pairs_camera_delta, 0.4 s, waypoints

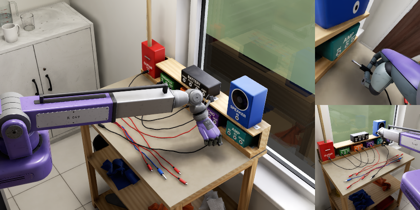R 234 163 1719, 7 70 71, 58 55 -60, 0, tips 18 37 104, 19 58 104, 7 33 70, -8 29 64, -17 31 57. Base. Camera 2053, 0 -80 -61

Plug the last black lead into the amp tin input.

position x=+19 y=-5 z=+15 rotation rx=+0.4 ry=+0.4 rz=+0.3 thumb thumb_x=+4 thumb_y=+24 thumb_z=-18 index index_x=+5 index_y=-22 index_z=-18 middle middle_x=+0 middle_y=+0 middle_z=+0 ring ring_x=-1 ring_y=+0 ring_z=-1 little little_x=+0 little_y=+0 little_z=+1
